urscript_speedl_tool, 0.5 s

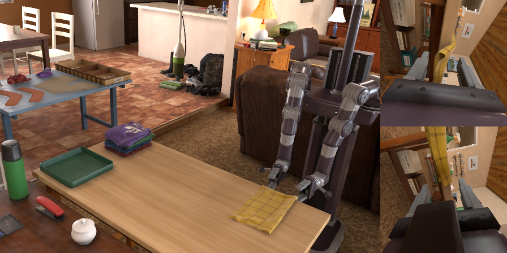R 426 927 1470, -47 0 -88, 0 -100 0, 64. L 532 925 1381, -70 -1 -71, 1 -100 0, 61. Base. Camera 1711, 2 40 91, 100 -5 0

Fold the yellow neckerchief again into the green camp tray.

speedl(in_tool([-0.010, -0.002, 0.041, 0.00, 0.00, 0.00]), a=5) # right
rq_move(81) # right
speedl(in_tool([-0.009, 0.000, 0.040, 0.00, 0.00, 0.02]), a=5) # left
rq_move(80) # left
set_base([0.000, 0.000, 0.000])
